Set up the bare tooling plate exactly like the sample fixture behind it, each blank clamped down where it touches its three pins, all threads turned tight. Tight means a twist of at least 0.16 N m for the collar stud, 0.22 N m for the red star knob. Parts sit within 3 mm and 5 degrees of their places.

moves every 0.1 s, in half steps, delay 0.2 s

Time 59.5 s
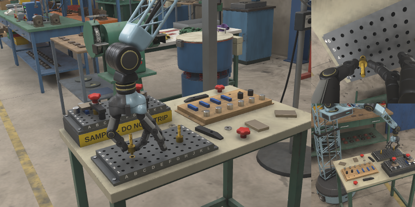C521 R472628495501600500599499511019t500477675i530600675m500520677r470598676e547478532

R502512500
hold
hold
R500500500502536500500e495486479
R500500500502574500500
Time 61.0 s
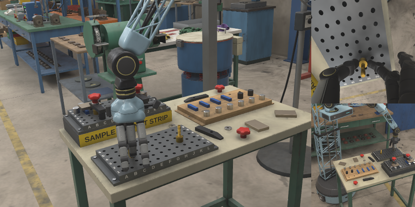C521 R472631495501600499510499401019t500477675i530600675m500520677r470598676e542473516

R500500500502604498500
R500500500502606500500
R502500500500608500500
R502500500500610500500
R500500500502610498500
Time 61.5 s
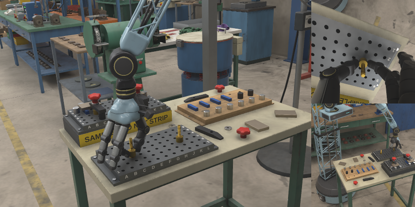C521 R472631495500600499424500435019t500478675i530600675m500520677r470598676e541470504

R500500500502610498500
R502500500502610500500
R502500500500610500500
R502500500500610500500
R502500500500608500500
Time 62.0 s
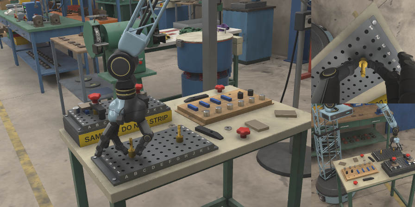C521 R472631495500600500405500530019t500478675i530600675m500520677r470598676e540470491

R500500500500606500500
R500500500500604498500e503514448
R500500500500604498500
R500500498502604500500
R502500498502602500500
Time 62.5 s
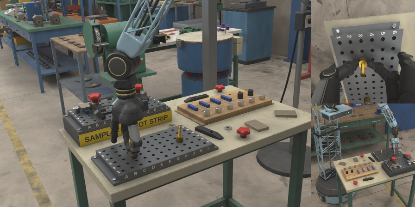C521 R472632495500600499463501593019t500477675i530600675m500520677r470598676e541471479

R502500500500600500500
R500500500500598500500
R500500498500596500500
R500500498500596500500
R500500498500596500500e508524457
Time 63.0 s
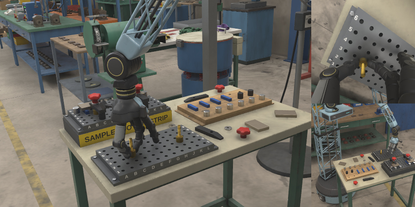C521 R472632496501600500559500581019t500478675i530600674m500520677r470598676e542475468

R502500498502598500500e515540429
R502502498502600500500e524566406
R500500498500580500500e522564420
R500500498500540502500
hold
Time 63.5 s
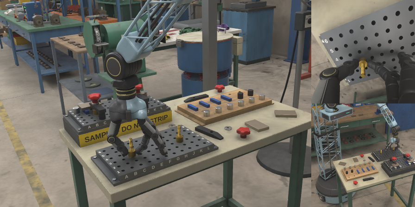C521 R472632496501600500600499505019t500477675i530600675m500520677r470598676e545484453

R500500498500500500500
hold
hold
hold
Rt500505498m500492497
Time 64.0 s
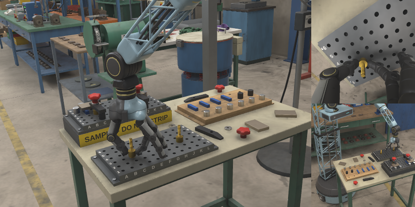C521 R472632496500600500600500494019t500477675i530600675m500520677r470598676e547489448

Rt500501500m500499500
Rt500499500m500501500
hold
Rt500499500m500501500
Rt500499500
Rt500497500m500502500
Rt500497500
hold
Ri500512493m500502500r500513492
R502500502500478500500t500499500i500514491r500520488
R502500502500438500500i500513491m500502500r500520487
